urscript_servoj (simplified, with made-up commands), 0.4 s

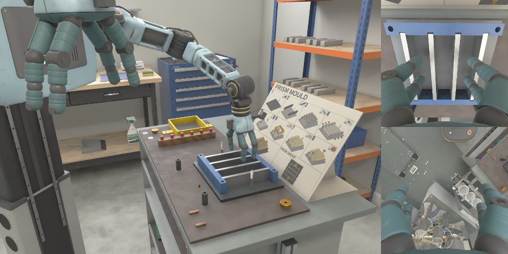R joints -43 133 60 104 -59 89 138, 428 -195 456, 0 0 -100, 0 100 0, 112, tips 19 -66 131, 19 66 131, -19 66 131, -19 -66 131. L joints 53 65 -78 89 -110 68 -17, 450 399 100, 5 4 -100, 71 -70 0, 70, tips 19 43 131, 19 -43 131, -19 -43 131, -19 43 131. Torso joints 890. Base. Camera 709 -457 539, -44 82 -37, 89 46 -3
right: servoj([-0.7539, 2.3145, 1.0413, 1.8159, -1.0279, 1.5618, 2.4143])
right: rq_move(0)
right: set_thumb([0.019, -0.066, 0.131])
right: set_index([0.019, 0.066, 0.131])
right: set_middle([-0.019, 0.066, 0.131])
right: set_ring([-0.019, -0.066, 0.131])
left: servoj([0.9195, 1.1371, -1.3541, 1.5587, -1.9131, 1.1831, -0.3050])
left: rq_move(95)
left: set_thumb([0.019, 0.043, 0.131])
left: set_index([0.019, -0.043, 0.131])
left: set_middle([-0.019, -0.043, 0.131])
left: set_ring([-0.019, 0.043, 0.131])
set_torso([0.890])
set_base([0.000, 0.000, 0.0000])

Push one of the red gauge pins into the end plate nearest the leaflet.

right: servoj([-0.7522, 2.3110, 1.0411, 1.8187, -1.0281, 1.5627, 2.4142])
left: servoj([0.9754, 0.9325, -1.3308, 1.0522, -1.9258, 1.0961, -0.5918])
left: rq_move(93)
left: set_thumb([0.018, 0.043, 0.131])
left: set_ring([-0.019, 0.044, 0.131])
